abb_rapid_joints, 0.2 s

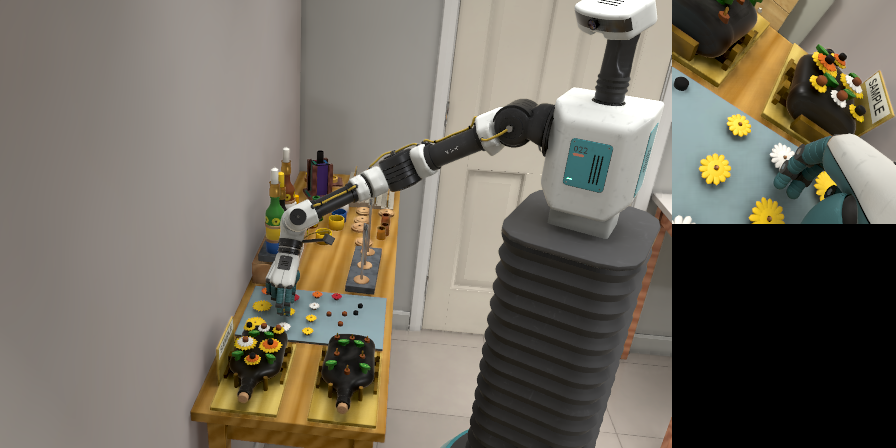R joints 1 58 53 100 -53 -72, 323 -624 31, 0 0 -100, 93 36 0, 46, tips 15 17 124, 23 77 125, 6 77 125, -10 40 66, -21 39 60. Torso joints 426. Base. Camera 1440 233 977, -75 -48 -45, -55 83 4
MoveAbsJ [0.9,57.5,52.6,99.8,-53.5,-71.7], vmax, fine, tool0;
g_MoveTo 45.8;
Set_thumb [15.3,16.5,124.1];
Set_index [23.4,77.4,125.1];
Set_middle [6.1,77.1,125.4];
Set_ring [-10.0,40.1,66.2];
Set_little [-21.1,39.3,59.6];
Set_torso [425.7];
Set_base [0.0,0.0,0.0];

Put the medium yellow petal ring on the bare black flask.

MoveAbsJ [3.4,55.8,49.2,98.6,-54.3,-74.1], vmax, fine, tool0;
g_MoveTo 45.9;
Set_thumb [15.4,16.4,124.1];
Set_index [23.3,77.6,125.1];
Set_middle [6.0,77.8,124.6];
Set_ring [-10.0,40.2,65.7];
Set_little [-21.6,39.2,59.7];
Set_base [-0.1,0.0,0.0];
